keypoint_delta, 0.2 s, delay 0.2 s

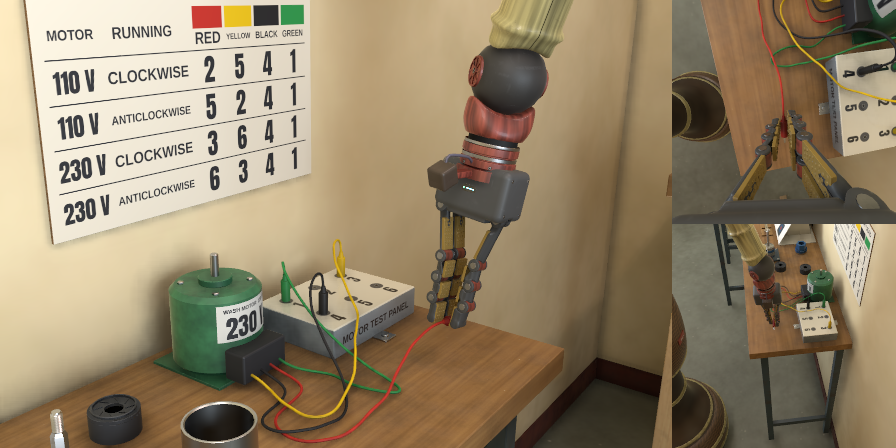R 140 357 818, -18 98 -5, -71 -10 69, 11. Base. Camera 419, 0 29 96, 100 0 0

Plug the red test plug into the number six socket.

R519481538427477488448476478
